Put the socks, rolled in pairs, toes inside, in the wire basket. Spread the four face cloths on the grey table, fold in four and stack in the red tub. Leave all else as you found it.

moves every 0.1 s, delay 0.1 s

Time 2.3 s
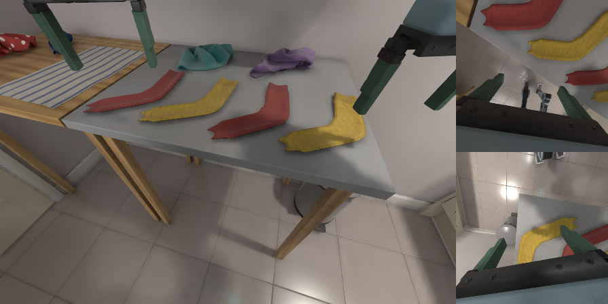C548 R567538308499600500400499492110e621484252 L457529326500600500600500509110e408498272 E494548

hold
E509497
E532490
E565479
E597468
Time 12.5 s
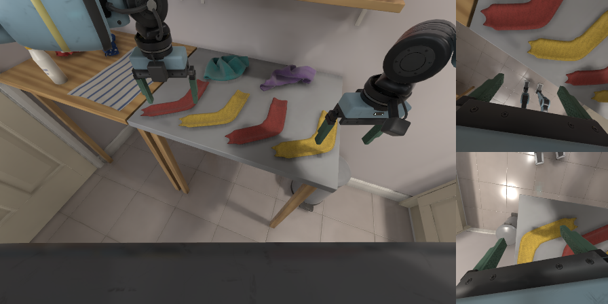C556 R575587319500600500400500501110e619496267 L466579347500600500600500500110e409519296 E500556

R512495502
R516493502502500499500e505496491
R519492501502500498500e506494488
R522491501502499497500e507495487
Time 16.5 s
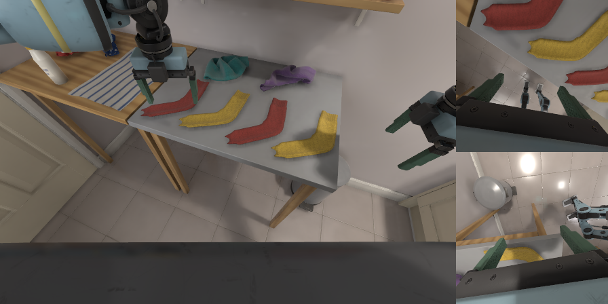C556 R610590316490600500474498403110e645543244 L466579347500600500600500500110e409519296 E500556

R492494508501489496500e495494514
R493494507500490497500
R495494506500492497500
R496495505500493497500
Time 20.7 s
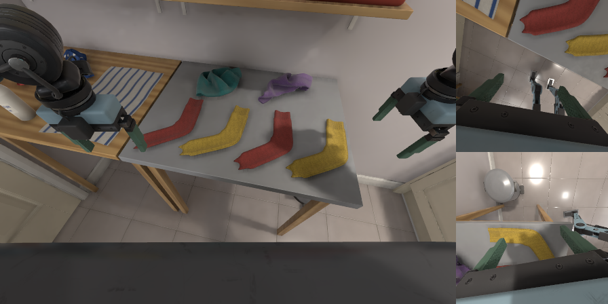C556 R605586321500600500499500400110e643540254 L440581309500600500600500500110e376520266 E500556

B534536470
B533535471
B533534472
B531532473
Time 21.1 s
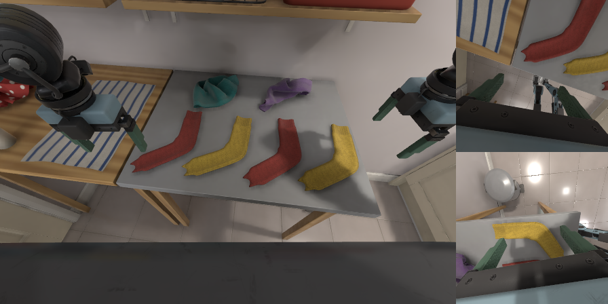C556 R605586321500600500499500400110e643540254 L440581309500600500600500500110e376520266 E500556

B529530474
B526528476
B523525480
B520522482
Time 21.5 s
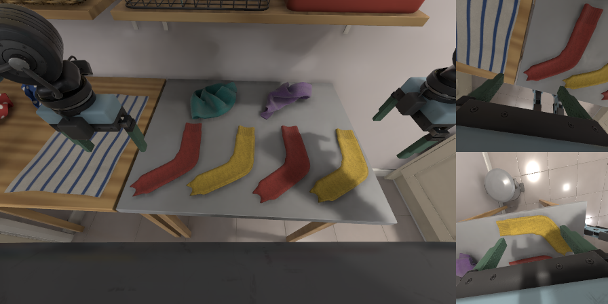C556 R605586321500600500499500400110e643540254 L440581309500600500600500500110e375520267 E500556

B516517485
B513513489
B509509493
B505505496
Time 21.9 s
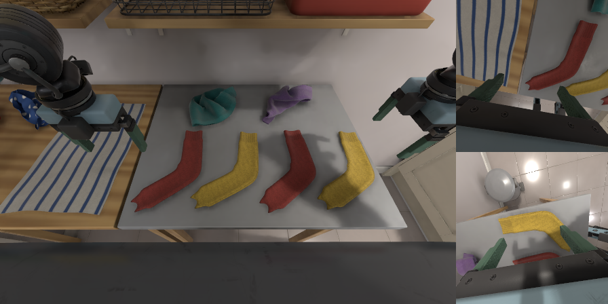C556 R605586321500600500499500400110e642540253 L440581309500600500600500500110e375520268 E500556

hold
hold
R500506505500500500483
R499513513500501500466
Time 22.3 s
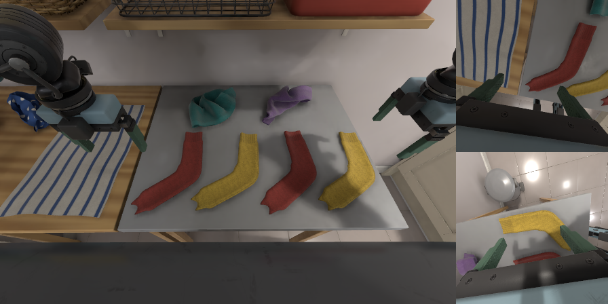C556 R605586321500600500499500400110e641540254 L440581309500600500600500500110e374520270 E500556

R498521522
R498526528500501500464
R498529530500501500500
R499527529501502500476
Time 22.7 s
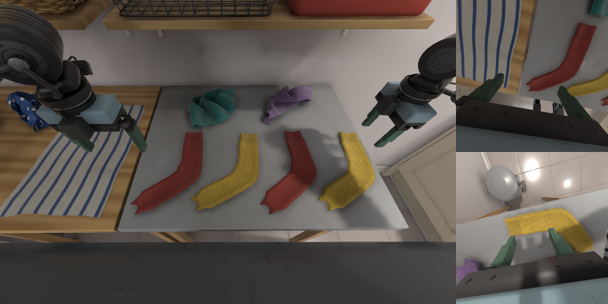C556 R604596331500600499498499400059e638543261 L440581309500600500600500500110e374520269 E500556

R499522523
R499515516
R499507508
hold
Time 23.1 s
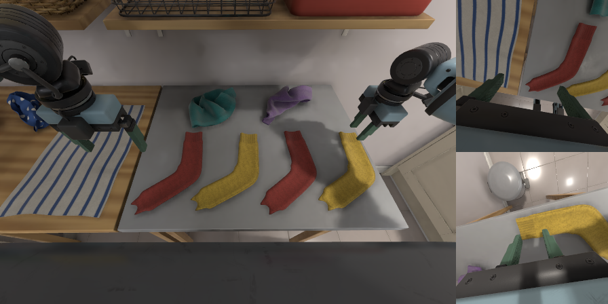C556 R604604340500600500496500400042e632547269 L440581309500600500600500500110e374520269 E500556

hold
hold
R500501500
R501502499
R501504499
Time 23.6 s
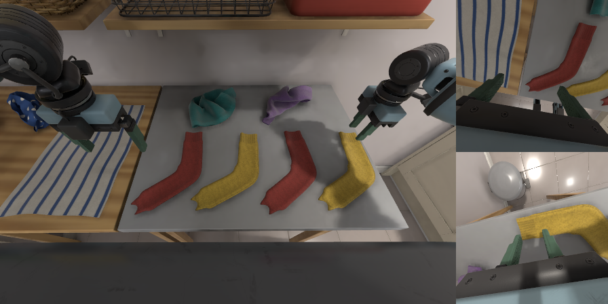C556 R604605341500600500496500400042e632548269 L440581309500600500600500500110e374520269 E500556

R501505498
R501505498
R501505499
R501505499
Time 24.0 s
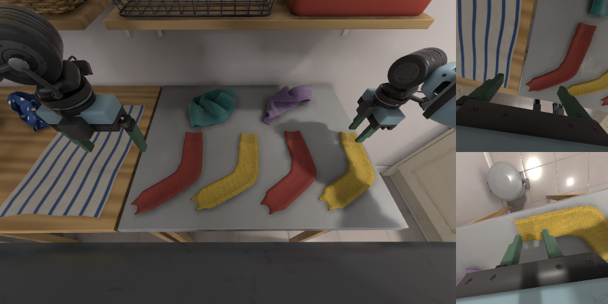C556 R605606340500600500496500400042e633548268 L440581309500600500600500500110e374520269 E500556

R501505499
R501506499
R501506499
R501505499
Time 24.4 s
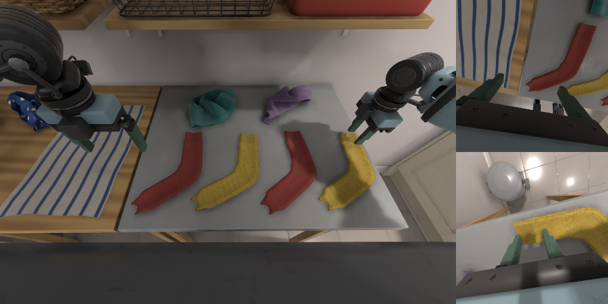C556 R605609339500600500496500400042e633549268 L440581309500600500600500500110e374520269 E500556

R500505499
R500506500
R500506500
R500505500e499499502
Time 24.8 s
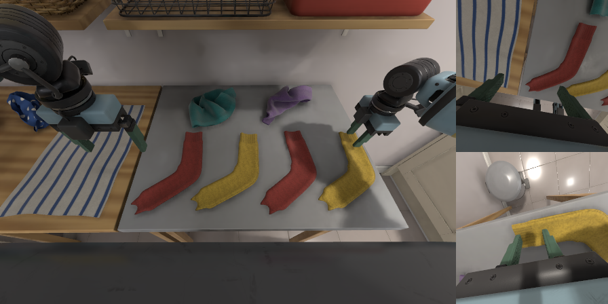C556 R605611339500600500496500400042e633550268 L440581309500600500600500500110e374520269 E500556

R500505500e499499502
R500505500e499501502
R500506500e499501502
R500506500
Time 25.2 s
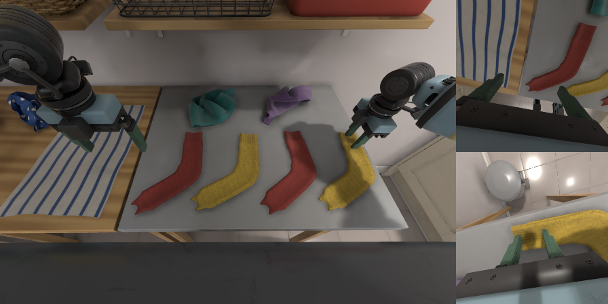C556 R605614339500600500496500400042e633550268 L440581309500600500600500500110e374520269 E500556

R500500500 L500500500
hold
hold
hold
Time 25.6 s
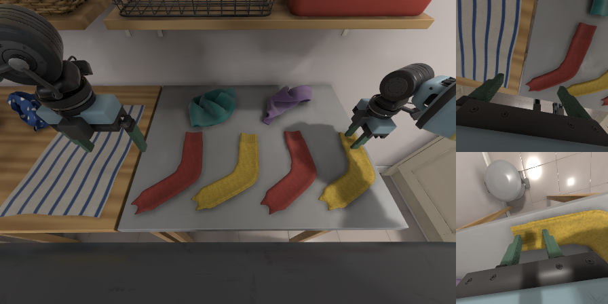C556 R605614339500600500496500400042e633550268 L440581309500600500600500500110e374520269 E500556

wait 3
R500501500
R500502500
R500503500
R500503500500500500493
hold
hold
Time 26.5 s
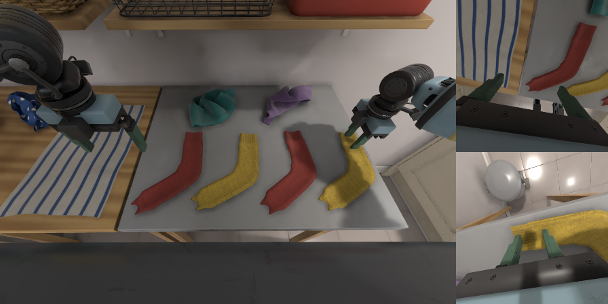C556 R605614339500600501496501400037e633550268 L440581309500600500600500500110e374520269 E500556

hold
R500504500499500500495
hold
R500503499500500500494
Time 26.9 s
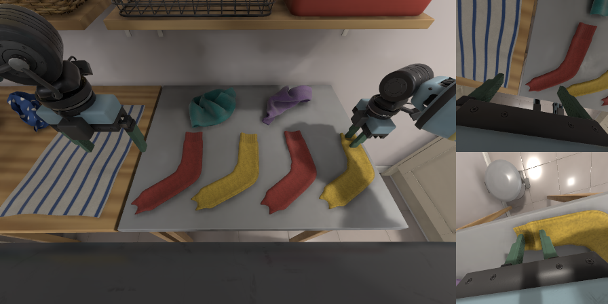C556 R605614340500600500496500400030e632550268 L440581309500600500600500500110e374520269 E500556

hold
R500503499499500500495
hold
R500504500500500500494
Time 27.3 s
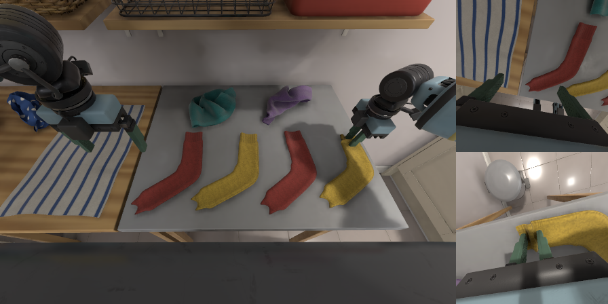C556 R605614339500600500496500400020e633550268 L440581309500600500600500500110e374520269 E500556

hold
R501503499499500500495
hold
R500503500500500500497
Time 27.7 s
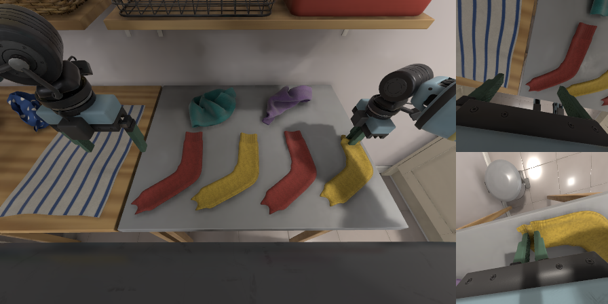C556 R605614339500600500496500400010e633550268 L440581309500600500600500500110e374520270 E500556

hold
hold
hold
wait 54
R500496498501500500500
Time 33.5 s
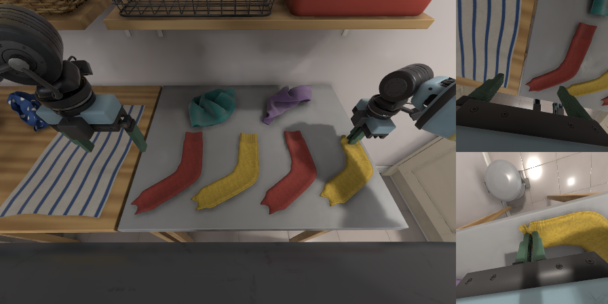C556 R605614339500600501496501400005e633550268 L440581309500600500600500500110e374520269 E500556

R500491495502500500500
R499483493504500500500
R498476491506500500500
R498474490506500500500
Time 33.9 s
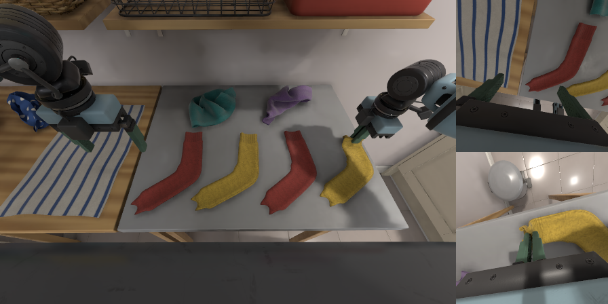C556 R605609337500600505496505400005e635549265 L440581309500600500600500500110e374520269 E500556

R497474490506500500500
R496473489507499500500
R496472486507499500500
R495470485507499500500
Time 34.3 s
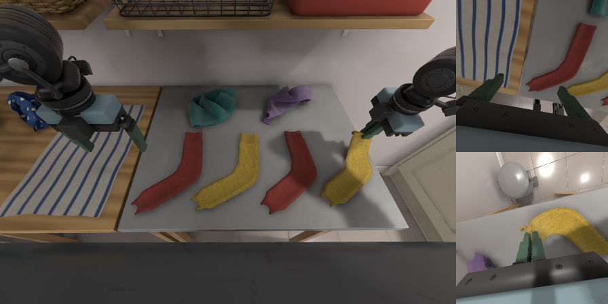C556 R603597332500599516497516401005e640545257 L440581309500600500600500500110e374520269 E500556

R494469485507499500500
R493469486507499500500
R493469486508499500500
R493469487508499500500
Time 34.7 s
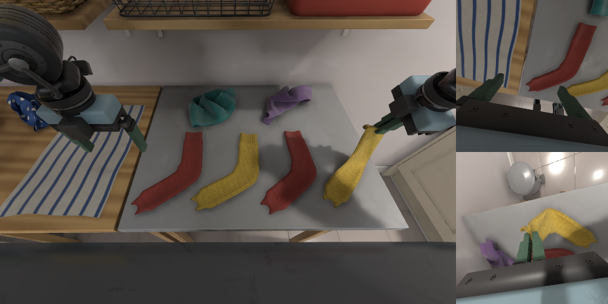C556 R600583325500596527498527404005e643541249 L440581309500600500600500500110e374520269 E500556

R492469488507499500500
R492468489507499500500
R492468491508500500500
R491465492509500500500e503491493
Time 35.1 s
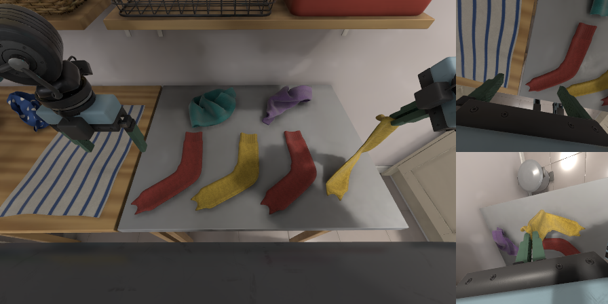C556 R597569320500592539500539408005e645538243 L440581309500600500600500500110e374520269 E500556

R491463492509500500500e502490495
R490463492509500500500e500491498
R489464493509500500500
R488466494508500500500
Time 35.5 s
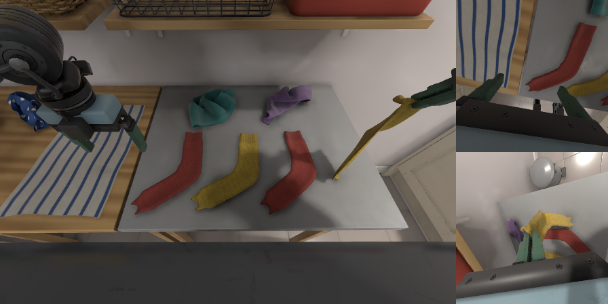C556 R592553316501586552500552414005e646535241 L440581309500600500600500500110e374520269 E500556

R487469494507500501500
R486474496506500501500
R485478498505500500500
R483484499
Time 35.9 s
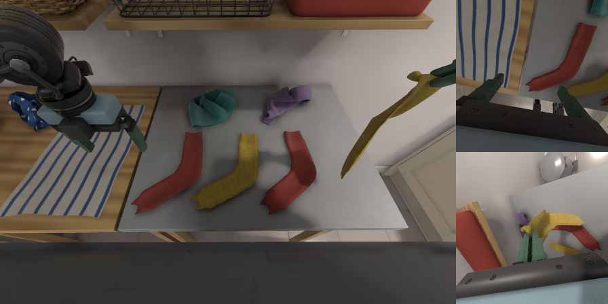C556 R586540314500580560499560420005e645532244 L440581309500600500600500500110e374520270 E500556

R478488500502500500500
R472491501e488488525
R468492501501500500500
R464492500501500500500
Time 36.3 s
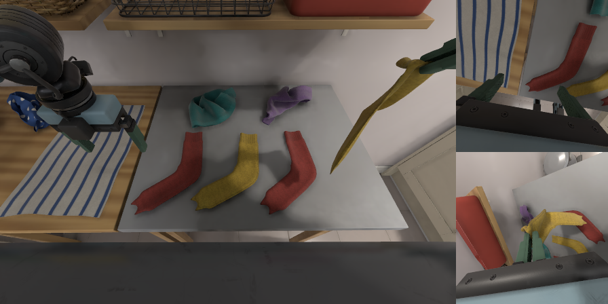C556 R576534314501578562499562422005e640527254 L440581309500600500600500500110e374520269 E500556

R462493500501500500500
R461494500501499500500
R462494500e475479525
R467495500501500501500e478476516
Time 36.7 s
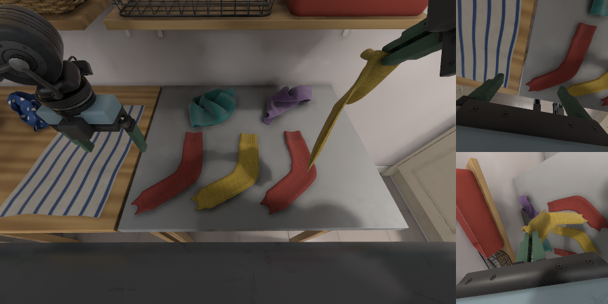C556 R559531314501578563500563422005e630521269 L440581309500600500600500500110e374520269 E500556

R473496500e479481513
R481498500e485489510
R487499500e491490504
hold
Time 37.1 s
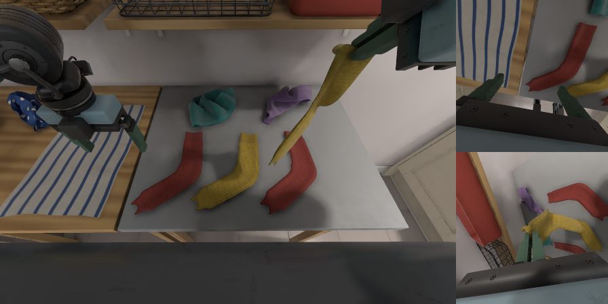C556 R548530314500577564499564423005e621512275 L440581309500600500600500500110e374520269 E500556

R499499500
R500500500500500500495
hold
hold
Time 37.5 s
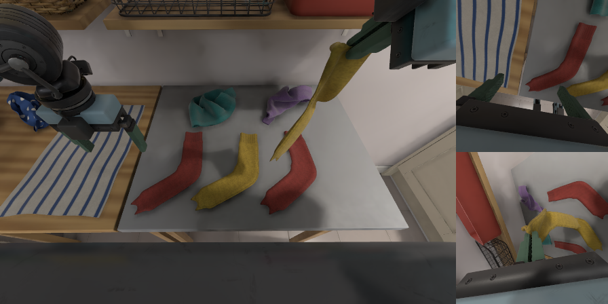C556 R547530314500577564499564423003e620510276 L440581309500600500600500500110e374520269 E500556

hold
hold
hold
hold
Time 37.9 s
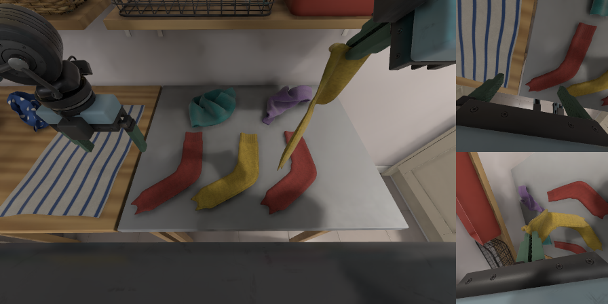C556 R547530314500577564500564423003e620510276 L440581309500600500600500500110e374520269 E500556

hold
hold
hold
hold
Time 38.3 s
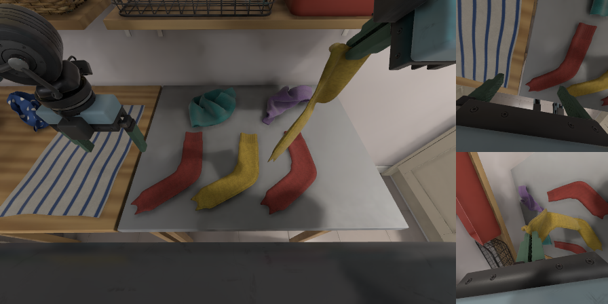C556 R547530314500577564500564423003e620511276 L440581309500600500600500500110e374520269 E500556

hold
hold
hold
hold
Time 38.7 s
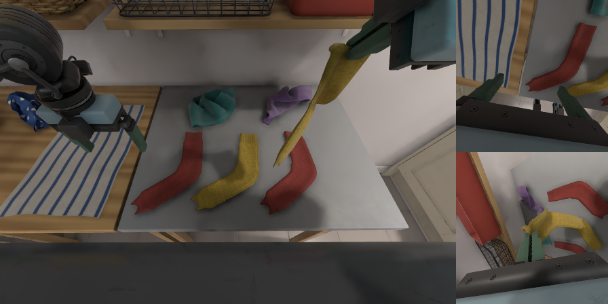C556 R547530314500577564500564423003e620511276 L440581309500600500600500500110e374520269 E500556

hold
hold
hold
hold
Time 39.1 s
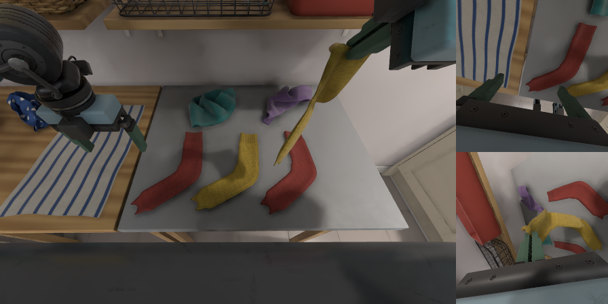C556 R547530314500577564500564423003e620511276 L440581309500600500600500500110e374520269 E500556

hold
hold
hold
hold
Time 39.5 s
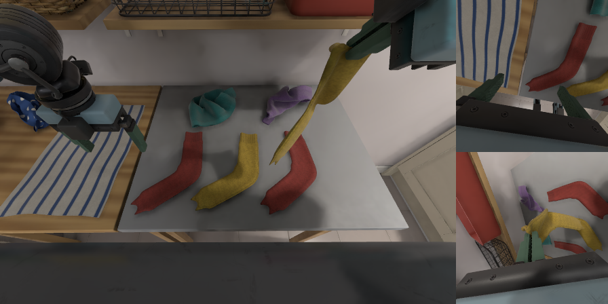C556 R547530314500577564500564423003e620511276 L440581309500600500600500500110e374520269 E500556

hold
hold
hold
hold
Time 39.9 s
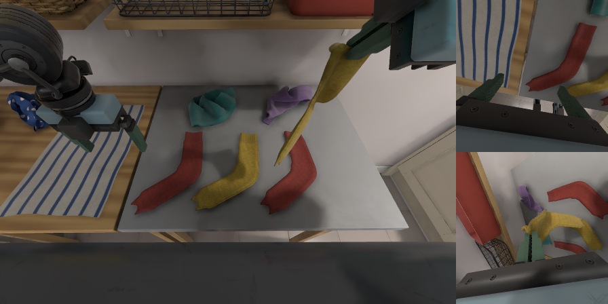C556 R547530314500577564500564423003e620511276 L440581309500600500600500500110e374520269 E500556

hold
hold
hold
hold
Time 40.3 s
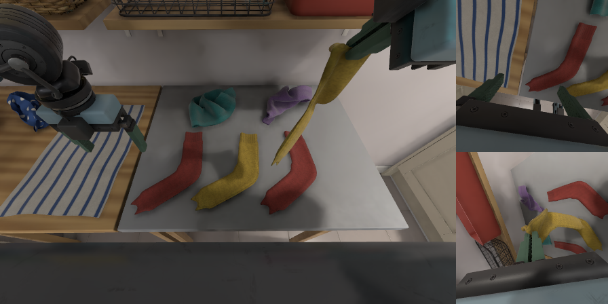C556 R547530314500577564500564423003e620511276 L440581309500600500600500500110e374520269 E500556

hold
hold
R499500500
R497501500499500501500
R495503500498501503500
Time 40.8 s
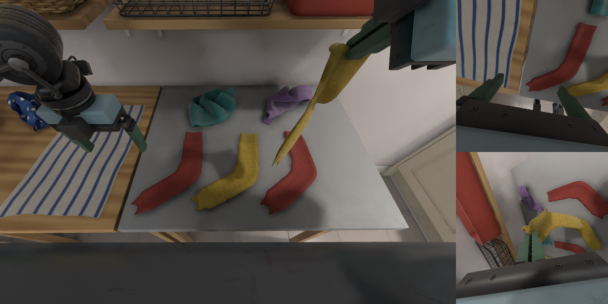C556 R547530314500577564500564423003e620510276 L440581309500600500600500500110e374520269 E500556

R493505500497501504500
R490506499496501504500
R488507499495502505500
R486508499494502506500
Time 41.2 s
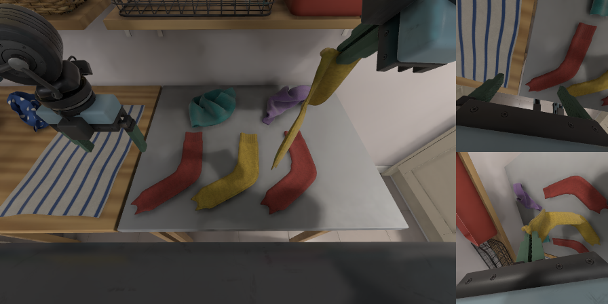C556 R544532314497580560495560420003e618511278 L440581309500600500600500500110e374520269 E500556

R485509499493502507500
R484510499493502508500
R482510499493502508500
R482510499493503508500
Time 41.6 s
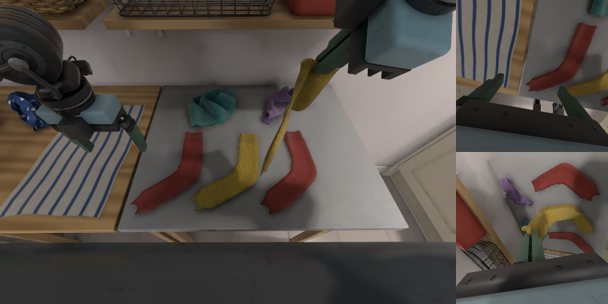C556 R537536314490585552486551415003e615513281 L440581309500600500600500500110e374520269 E500556

R481510499492503508500
R481511499492502508500
R482510498493502509500
R483509498493503508500e495507506
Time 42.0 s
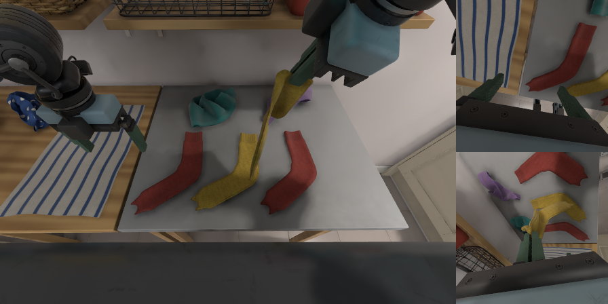C556 R529540313482589542478538410003e611516285 L440581309500600500600500500110e374520269 E500556

R482509498493503507500e493504506
R482509498493503507500
R483508496493503506500
R482507492493503505500
